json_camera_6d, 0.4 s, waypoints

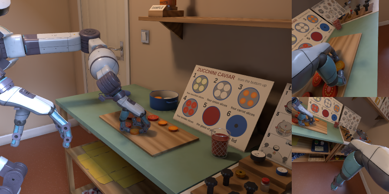R -299 124 764, 1 95 32, 100 -3 8, 119, tips 21 -14 152, 30 130 154, 6 130 155. L -50 161 1201, 2 95 31, -98 -4 20, 22, tips 24 -29 133, 25 -88 135, 9 -54 86. Base. Camera 543, 0 -95 -32
{"right": {"position": [-0.299, 0.124, 0.764], "rotation": [-0.086, -0.314, 0.946, 0.996, -0.032, 0.080], "gripper": 0.119, "thumb": [0.021, -0.014, 0.152], "index": [0.030, 0.130, 0.154], "middle": [0.006, 0.130, 0.155]}, "left": {"position": [-0.050, 0.161, 1.201], "rotation": [-0.199, 0.309, -0.930, -0.980, -0.043, 0.196], "gripper": 0.022, "thumb": [0.024, -0.029, 0.133], "index": [0.025, -0.088, 0.135], "middle": [0.009, -0.054, 0.086]}, "base": [0.000, 0.000, 0.000]}

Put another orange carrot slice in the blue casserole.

{"right": {"position": [-0.299, 0.124, 0.764], "rotation": [-0.085, -0.314, 0.946, 0.996, -0.032, 0.079], "gripper": 0.119, "thumb": [0.021, -0.014, 0.152], "index": [0.030, 0.130, 0.154], "middle": [0.006, 0.130, 0.155]}, "left": {"position": [-0.050, 0.142, 1.195], "rotation": [-0.200, 0.309, -0.930, -0.980, -0.043, 0.196], "gripper": 0.019, "thumb": [0.024, -0.031, 0.133], "index": [0.025, -0.086, 0.135], "middle": [0.009, -0.054, 0.084]}, "base": [0.000, 0.000, 0.000]}
